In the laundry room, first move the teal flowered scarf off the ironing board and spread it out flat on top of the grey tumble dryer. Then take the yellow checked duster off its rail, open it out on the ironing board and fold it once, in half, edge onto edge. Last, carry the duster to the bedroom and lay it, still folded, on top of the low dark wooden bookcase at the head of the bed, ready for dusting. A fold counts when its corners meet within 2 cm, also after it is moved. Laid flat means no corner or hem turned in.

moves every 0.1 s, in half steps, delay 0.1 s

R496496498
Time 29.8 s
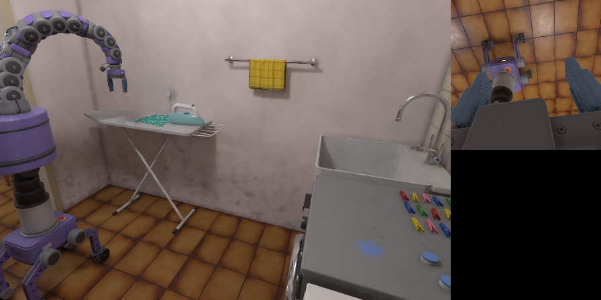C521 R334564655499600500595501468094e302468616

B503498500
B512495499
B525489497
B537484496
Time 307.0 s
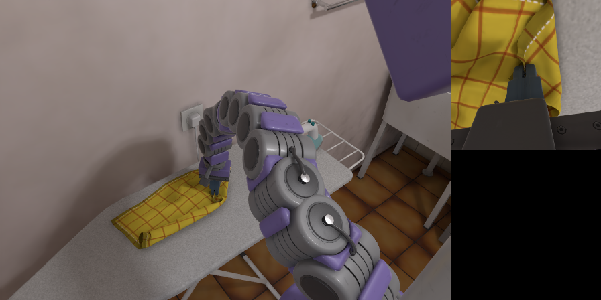C543 R495724440500600500599500485002e513614407

hold
hold
hold
hold
hold
R503504499
hold
R503502497
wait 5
R503504499
hold
R503502499
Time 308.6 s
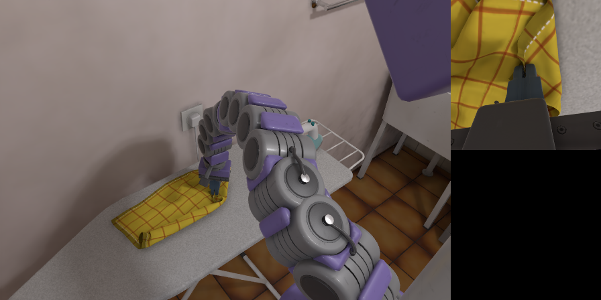C543 R495724440500600500599500485002e513614407

hold
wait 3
R503488499
R505476498
R508452496
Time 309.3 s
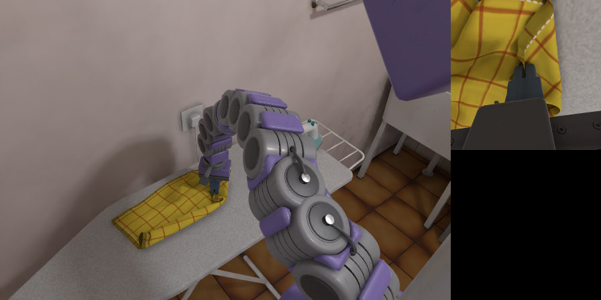C543 R495723440500600500599500485002e513613407

R511430493500498500500
R517418494501498503500
R524418494502498505500
R538436491503496510500
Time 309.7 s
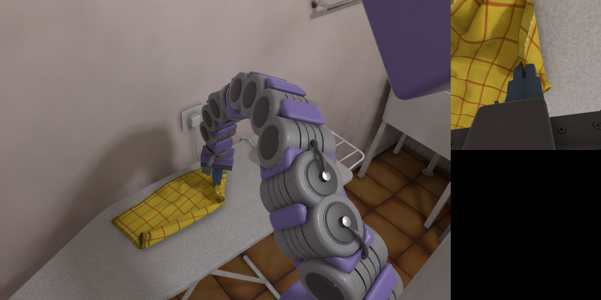C543 R498709439499600501599501486002e519602405

R548458486503494514500
R557498485504492518500
R557534485507490522500
R552558485508490524500
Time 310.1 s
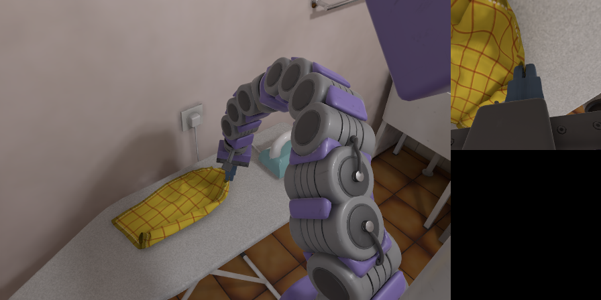C543 R508704436487599504599513492002e537594403

R545562483508490524500
R539558487509492521500
R530554488507494515500
R522540491505496510500
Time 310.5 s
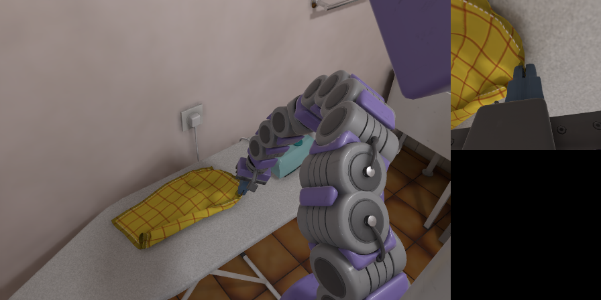C543 R517718433471595508596529500002e557605404

R512524496
R506510496
hold
hold
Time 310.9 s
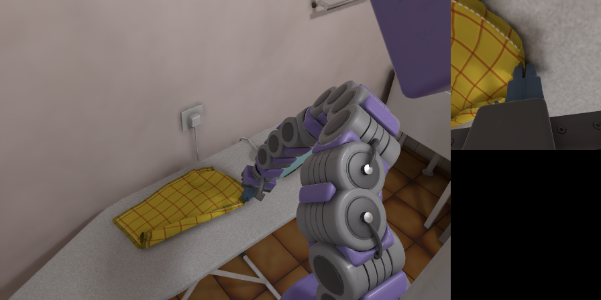C543 R519723433468594510595532501002e563612404

hold
hold
hold
R497496497
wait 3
R499498497501500503508
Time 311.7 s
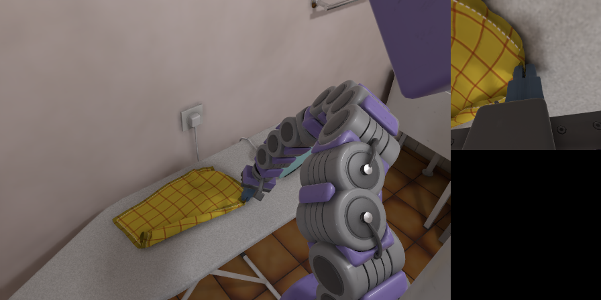C543 R519723433468594510595532501002e563612404

hold
hold
hold
R499496497501500498507
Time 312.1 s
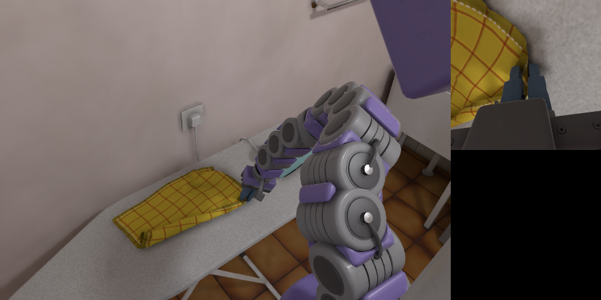C543 R519723433467594510594533501010e564613403

hold
hold
hold
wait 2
R501490496
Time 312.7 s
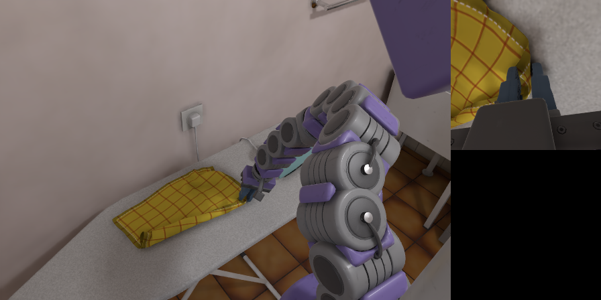C543 R519723433468594510595532501017e563612404

R501476496
R500452496
R498426493
R494408481498494499507
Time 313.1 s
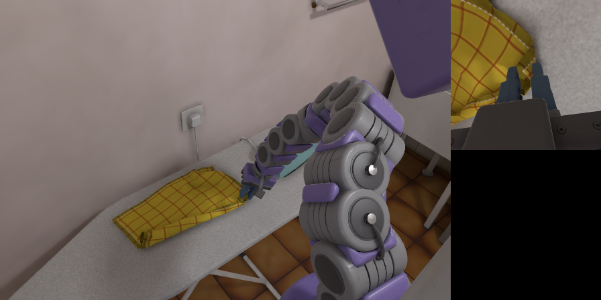C543 R519718433468594510595532501017e564608403

R490402464498488495500
R484400451499482491510
R482404440499480491500
R481404437499480491508
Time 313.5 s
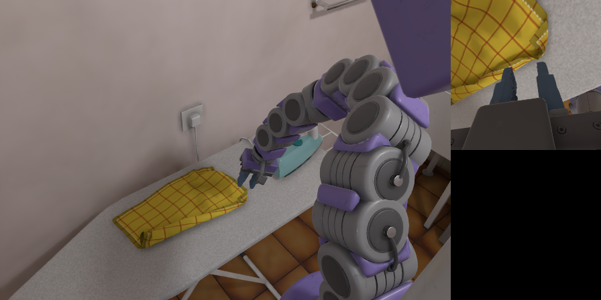C543 R517698426471595507595529508032e563590396

R480406439497480490500
R480406439495478490507
R478404438497478490500
R479406437497478490508
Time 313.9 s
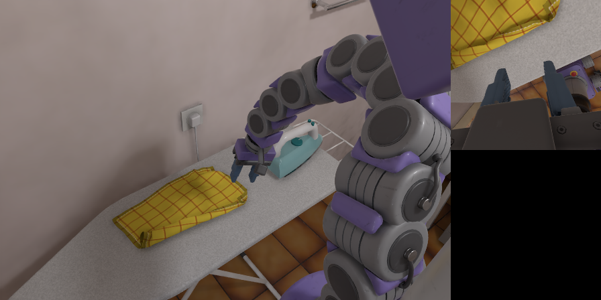C543 R514678414477597503595522522048e560573384

R481406437497478490500e492446448
R480406439497480490507e494450449
R480406439497480490500
R480404439497478490508
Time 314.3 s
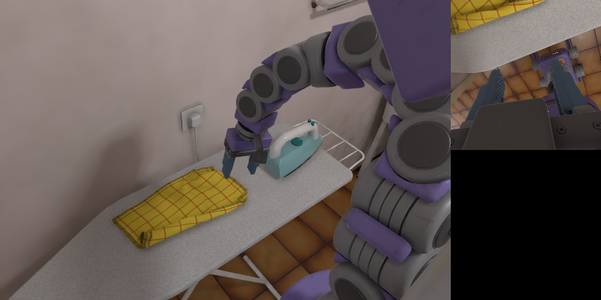C543 R510658401484599499592515536063e558560372

R481406437497478490500
R481406435495478490507
R481404437496478488500
R480404439497480490508
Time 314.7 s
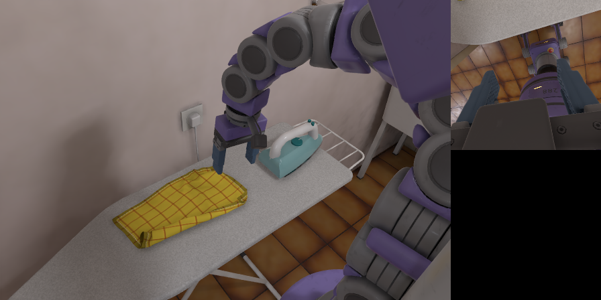C543 R507638388492600496586509550078e556549360

R481406437497480490500
R482408440497480490506e478462466
R482416444497480490500
R487432455496484492500
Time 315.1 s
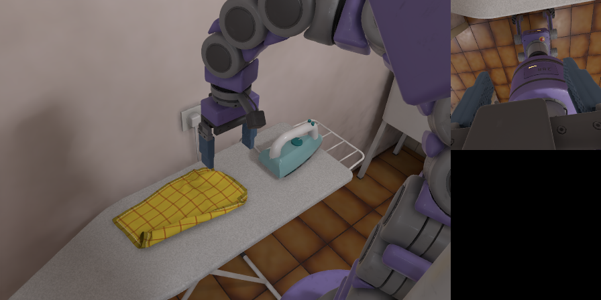C543 R502616374501600495577502563092e551537349

R491452467498488495500
R494472481497492497500
R499488491
hold
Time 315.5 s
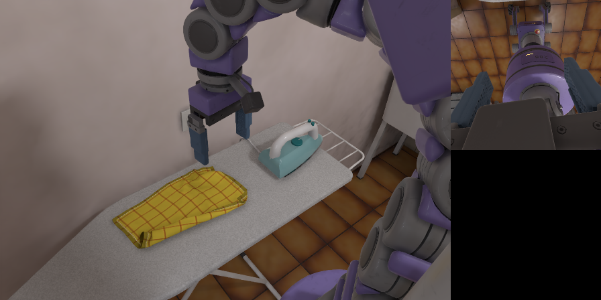C543 R501608369505600494572500569092e549534346

R501498498500500500500
hold
hold
hold
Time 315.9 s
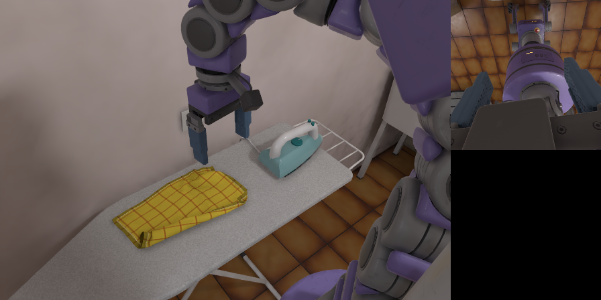C543 R500607369505600494572500569092e548534346

R504498500
hold
R504498500
hold
hold
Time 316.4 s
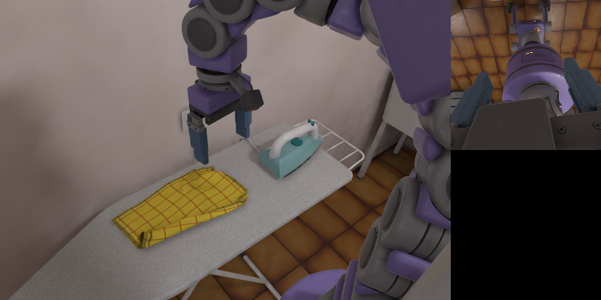C543 R501608369505600494572500569092e548534346

R502508505500504500500
R503522516500510500492
R505546532502516501500
R507566545503524499484
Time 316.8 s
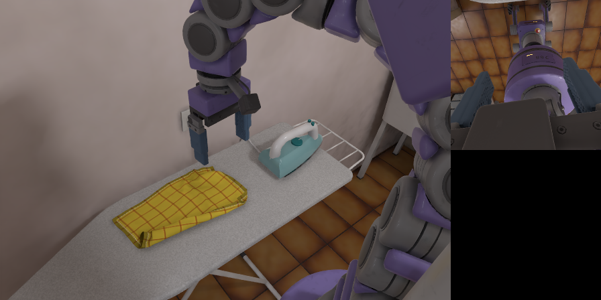C543 R500611372505600494576500565085e548535348

R508578554503528499500
R508586559502530501490
R507588560504532501500
R509588561504532501490
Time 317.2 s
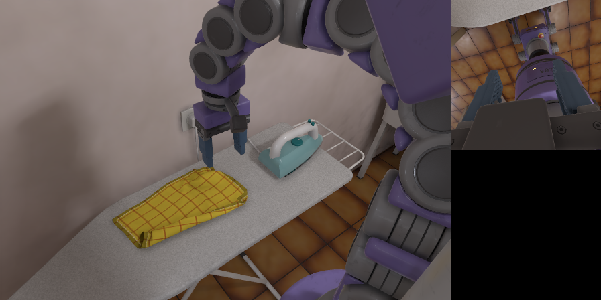C543 R502629384505600494588499548065e544542356

R507588560504532501500e482544553
R507588560504532500489e482548555
R507588560504532500500
R507586562506532502490
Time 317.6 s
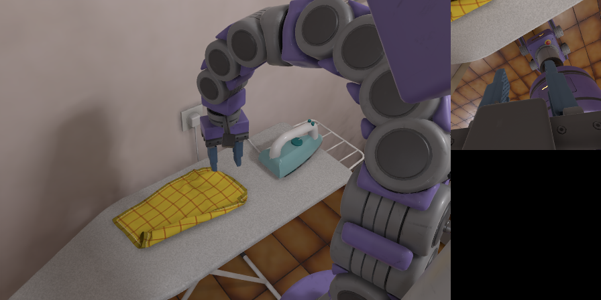C543 R502649397504600494597498526046e540552368

R507588562506532502500
R507586560504532500490
R507588562504534500500
R507588562506534500490
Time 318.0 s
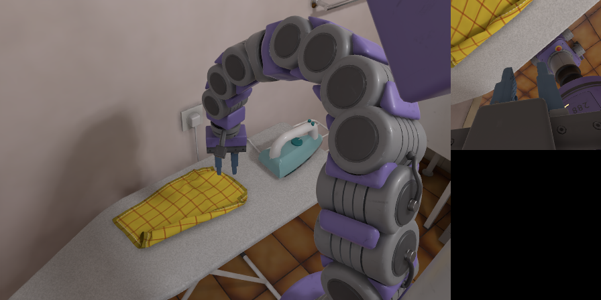C543 R504668410503600495600497502027e534563380

R507588562506532502500
R505588560504530501491
R505588562504532501500
R505588560504532500490
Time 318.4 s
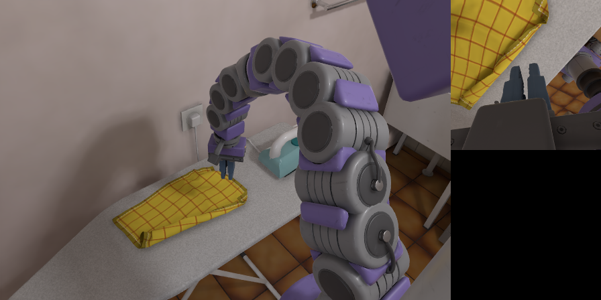C543 R504688424502600497598497478010e529578393

R508586554506532500500
R504580546506528500500
R503572531504518500500
R500564517
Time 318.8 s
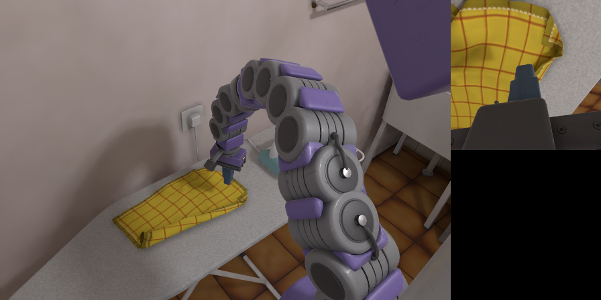C543 R506707435502600499591497458000e524594404

R500562504
R500558500
R501546498
R501532498
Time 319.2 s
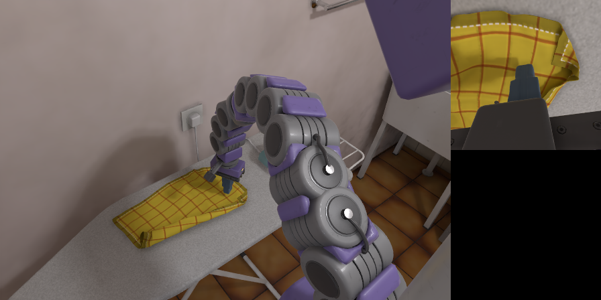C543 R506721437503600499590497457000e521606408

R501514498
hold
hold
hold
hold
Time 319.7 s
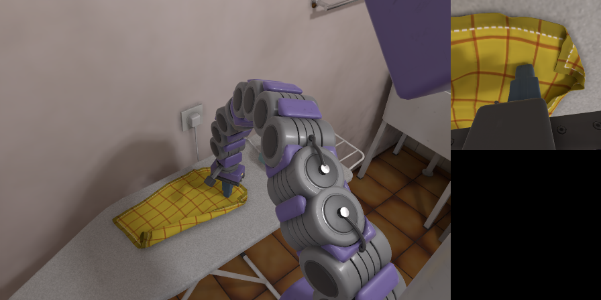C543 R506724437502600499590498457000e520609409

hold
R499498497
R499500497
R501500498
R505500498499500502513
R511500493
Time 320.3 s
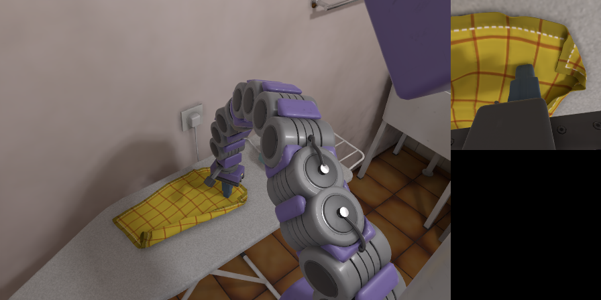C543 R506724436502600499590498457000e520610409

R514500492500500500525
R514500490
R514500492500500500521
R514500490
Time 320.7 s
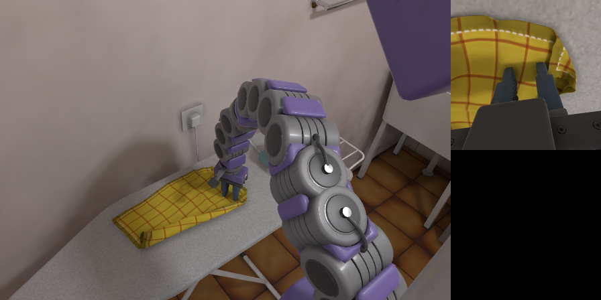C543 R508725435502600499590498457030e523609409

R514498490500500500519
R514498492
R514498492501500498518
R516498491
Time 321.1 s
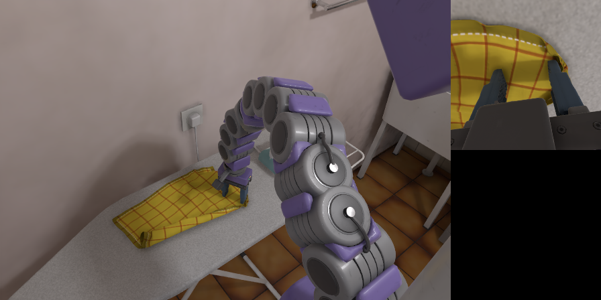C543 R511724434501600499590499456057e525608409

R516500491500500500518
R514500490
R514498492498500499519
R514498492
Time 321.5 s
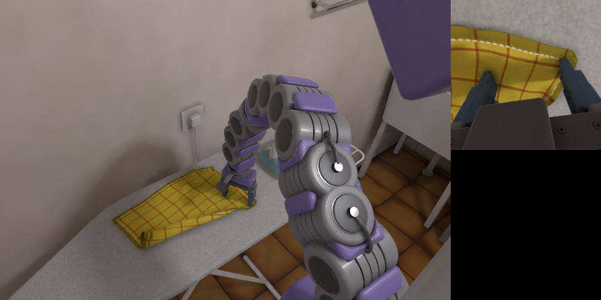C543 R514724432501600500590499457084e528607409

R511500493
R507500494
hold
hold
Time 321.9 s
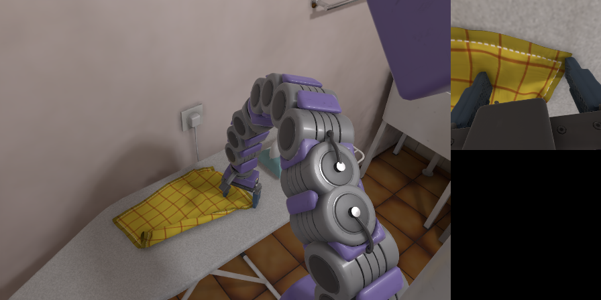C543 R516724431501600499590498457094e530607409

R503488497
R503474497
R505456498
R506444496
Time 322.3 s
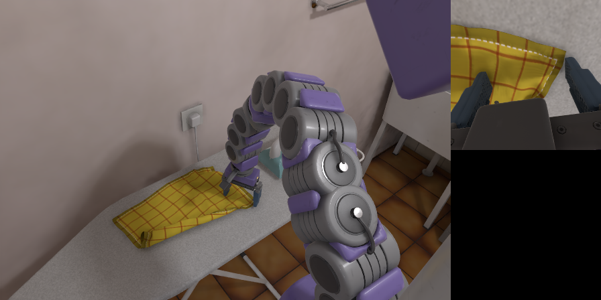C543 R516721431502600499590498457094e530605408

R503448497
R503464497
R501484496
hold
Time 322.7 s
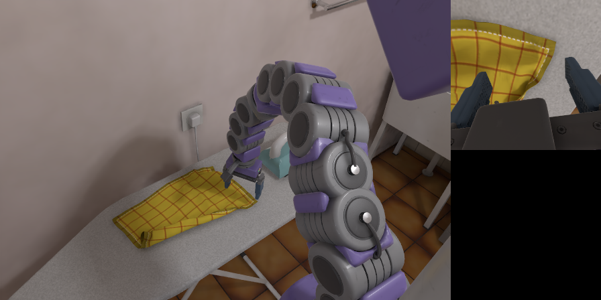C543 R517712431502600499590498457094e533597406

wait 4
R499496497
hold
hold
hold
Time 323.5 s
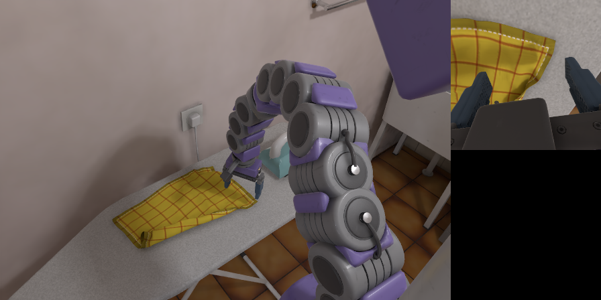C543 R517712431502600499590498457094e532597406

R489496494502504501496
R476496491502506501484
R451494482500510500500
R430492476500516500480
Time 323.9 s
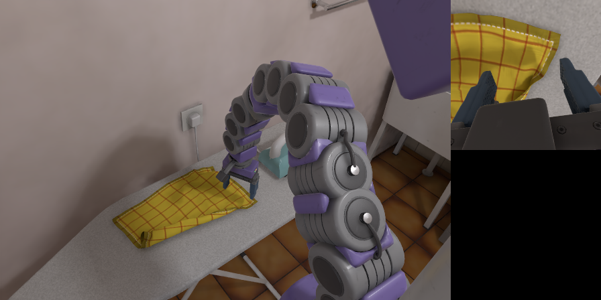C543 R513712430502600499589498454078e530596405

R414490472500520500500
R406490471500522500477
R402490470500524500500
R400490469501524503478
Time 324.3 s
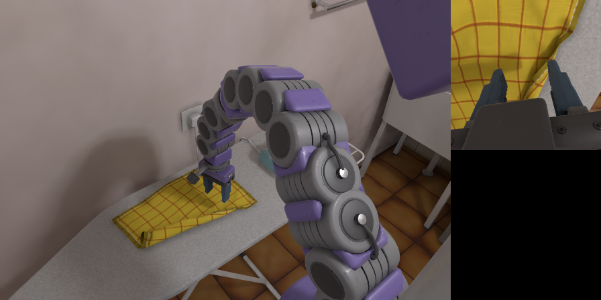C543 R495710424502600499580497441049e515596400

R403490468501522503500
R405490469499522502478
R404490471500524500500
R404490472501524503477
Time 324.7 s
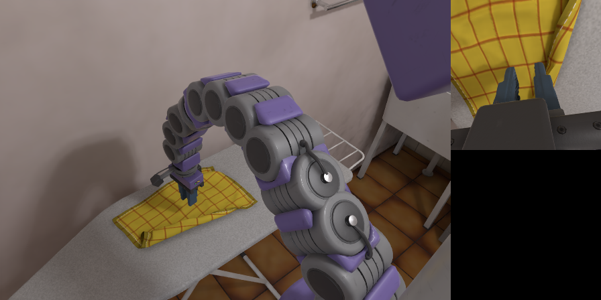C543 R474709418502600499569497428018e498596393

R411496471501522503500
R422506475499520502500
R446524484499514502500
R471542491
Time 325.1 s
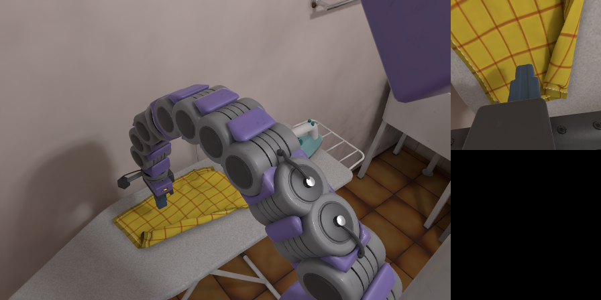C543 R455710412502600499556498417000e483599387

R492550499
R502552501
R504544500500500500500
R503528499
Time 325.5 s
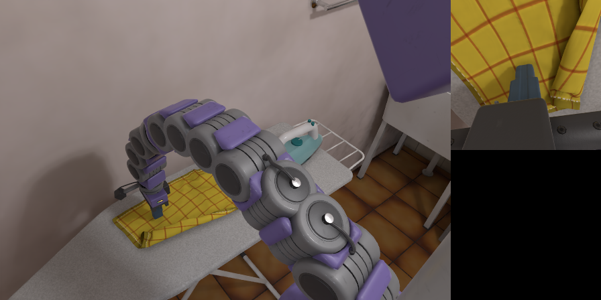C543 R452721412501600498555498417000e479609387

R502512501
hold
hold
hold
hold
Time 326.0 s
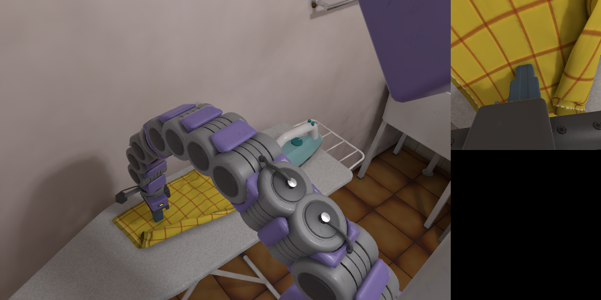C543 R452724412501600499555498417000e478612388

hold
R504496500
R506496502
R504496501
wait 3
